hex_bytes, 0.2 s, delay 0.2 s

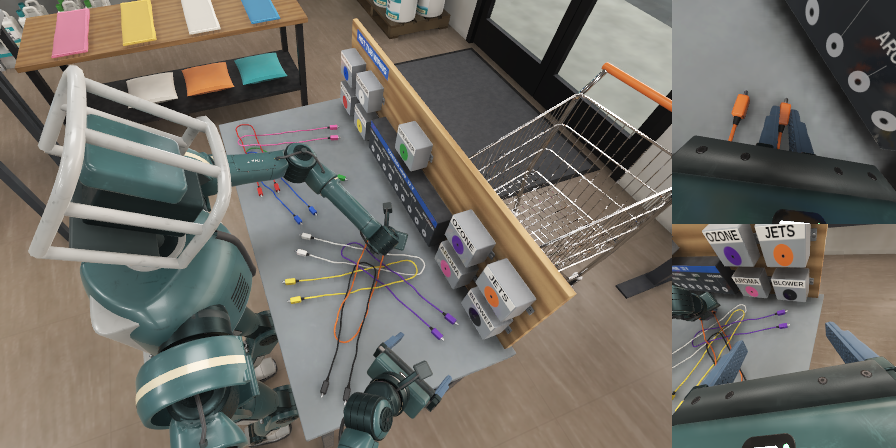R 177 773 212, 59 57 57, 70 -1 -71, 110. L 173 965 644, 22 76 61, 94 0 -34, 14. Base. Camera 1824, 0 82 58, 100 -1 0

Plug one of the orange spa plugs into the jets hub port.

8008008008008008000008AD7CE77365D7FF9EFFFF800800800
